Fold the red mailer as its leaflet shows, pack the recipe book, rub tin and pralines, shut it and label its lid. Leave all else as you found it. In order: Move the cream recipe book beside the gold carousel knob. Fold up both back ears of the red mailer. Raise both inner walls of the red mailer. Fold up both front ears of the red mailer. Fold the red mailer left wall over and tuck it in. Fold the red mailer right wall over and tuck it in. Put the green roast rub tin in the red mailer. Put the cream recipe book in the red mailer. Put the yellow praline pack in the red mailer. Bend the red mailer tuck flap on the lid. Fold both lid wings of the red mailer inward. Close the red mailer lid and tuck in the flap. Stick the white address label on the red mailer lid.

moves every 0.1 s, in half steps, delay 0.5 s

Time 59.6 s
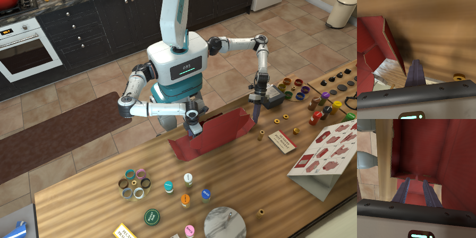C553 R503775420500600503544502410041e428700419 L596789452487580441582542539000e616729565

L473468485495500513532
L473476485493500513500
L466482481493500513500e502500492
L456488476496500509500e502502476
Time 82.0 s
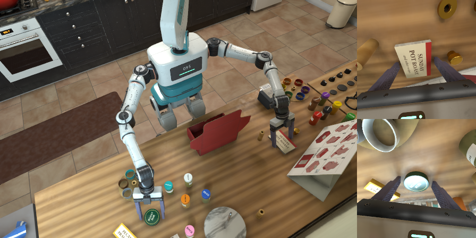C553 R449792319502589455600500504098e419725419 L630792419518592466588500547110e610722516

R500412500 L500396502500500500496
R499390506 L495376513
R500396516 L486386530e509446529
R499414543 L472418559500502500500
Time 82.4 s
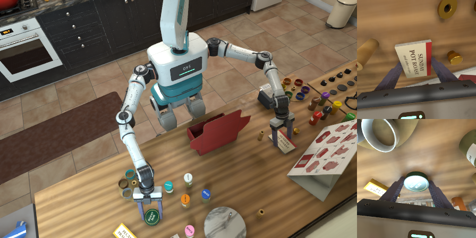C553 R449792319502589454600500504076e419725419 L630792419519592466588500547090e610722516

R500436572 L458450590
R498464595502494500500 L452478607
R498486605502488500500 L448494613501502502500
R499500607502484500500 L448502615
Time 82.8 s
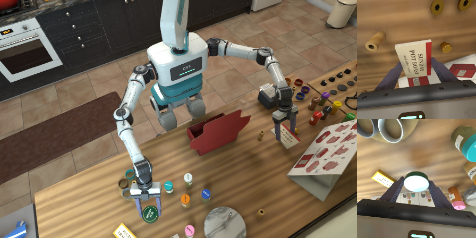C553 R449776319502589454600500504076e418718419 L630774420519592466588499547090e610715518

R501502610502484499500 L445502612501502502500
R501502610502486499500 L433504600
R501502610502486500500 L418504580502502500500
R501502610502484500500 L401506532502504500500e499488498
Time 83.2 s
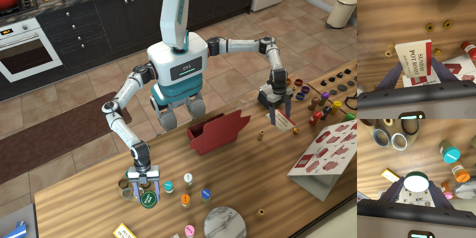C553 R450761334502589454600501505076e403712424 L622761438519592465589499546090e616709535

R501502608502484499500 L388510486
R499504607504486499500 L383510456
R503504608504486501500 L386510444
R518502606502484500500 L391510443500504502500
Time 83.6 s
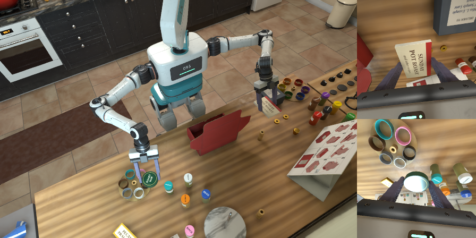C553 R449761358507589454599501516076e386714434 L609761462518592465589500545090e617712557

R532502601502484500500 L391510443e466480382
R556502589502484499500e511490488 L391508441
R568502571502486499500e532482465 L391508441
R547502543502490500500 L400508446
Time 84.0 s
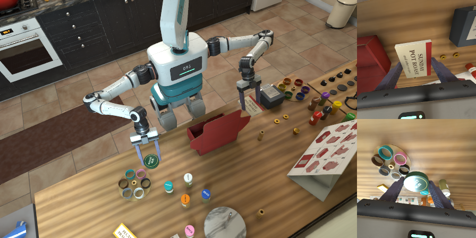C553 R449761381512589455596501527076e375716444 L586763462518592465590499544090e617709546

L413506453
R501500502 L431504464
L451504475
L474502487
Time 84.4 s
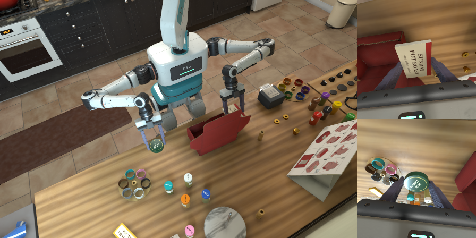C553 R456761403517589457593501538076e373715446 L562765449517592465590499543090e609704519

hold
hold
hold
L504538491
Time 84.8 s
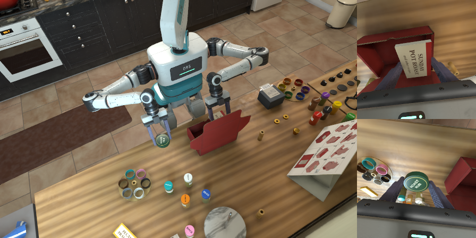C553 R462761408518589458591501542076e376714443 L542766439517592465591499542090e596703499

L508576485
L507592489
L503584495
L500566500
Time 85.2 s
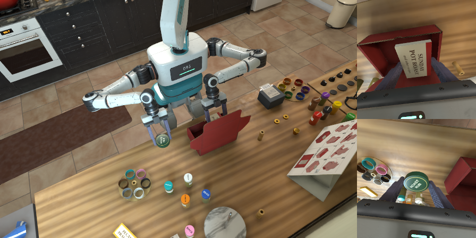C553 R462761408518589458591501542076e376714443 L539767437516592465591500542090e594703497

L500548500500500500510
L500526500500500500509
hold
hold
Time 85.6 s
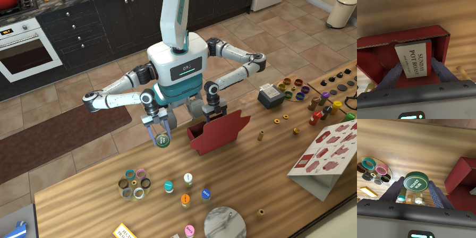C553 R462761408518589458591501542076e376714443 L540780435516592465591500542090e594710495

L500492502
L500450502
L501404504
L509386513
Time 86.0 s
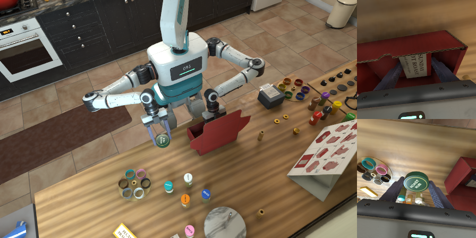C553 R462761408518589458591501542076e376714443 L540791435517592465591500542100e594716494

L525394523502496500473
L552420538507484506500
R508500502 L575446552512472511500
R547502516 L590468560513464514500
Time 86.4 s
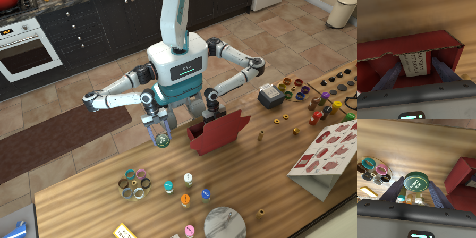C553 R462761408518589458591501542076e376714443 L540787435516592465591500542099e594714495

R589506533 L597482564515460514500
R606508539 L600486563515460514500e545504584
R607508542e619472431 L598484562515462514500e538502584
R605508541 L595480564517462515500e529504580
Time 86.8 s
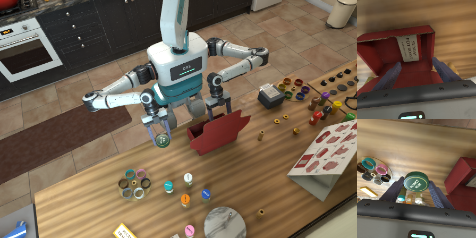C553 R462761408519589458591501542076e376714443 L546764440517593467588501547099e599703502

R607506540 L598476562517460515500
R607508540 L596472562515460514500
R607508542500498498500 L586472557514464512500
R605506541 L553482534509478506500
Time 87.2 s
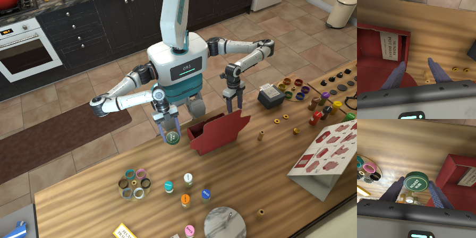C553 R478763414518589458591501542076e392710429 L567759454513597481571504570072e610703520

R603506541 L518494511
R596508537
R587506533
R568504526
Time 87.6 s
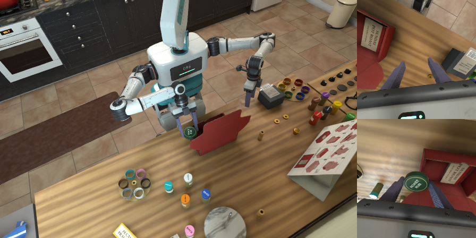C553 R502764423518589458591501541076e422706419 L588753468504600495547502588072e615705537

R547502518
R524502510
hold
hold
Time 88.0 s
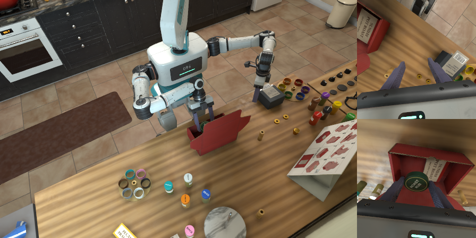C553 R524766432518589458591501542076e448705420 L595751472501600500538500593072e616705541

hold
R505532489
R509564482
R508576485
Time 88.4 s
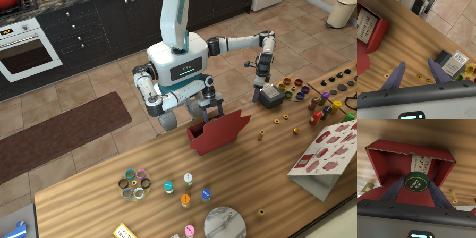C553 R535767436518589458591501542076e460705423 L595751472502600500538500593072e616705541

R504572493
R500558498
R500540500500500500511
R500522502
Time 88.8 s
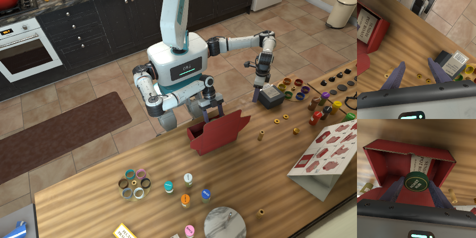C553 R536770435519589459591501542076e460707423 L595751472502600500538500593072e616705541

hold
hold
hold
hold
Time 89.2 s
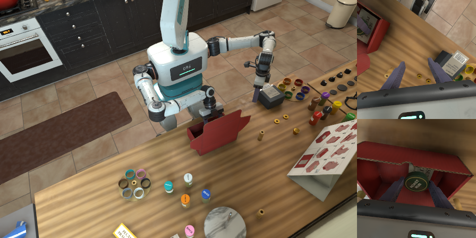C553 R537785433519589458591501542076e460715422 L595751472502600500538500593072e616705541

R500492500
R498444501
R491394502
R463390492
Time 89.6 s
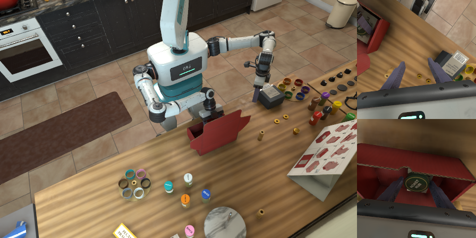C553 R537788433519589458591500542087e461716422 L595751472502600500538500593072e616705541

R429414478
R400454462
R382486453500502500500
R374502451502514500500
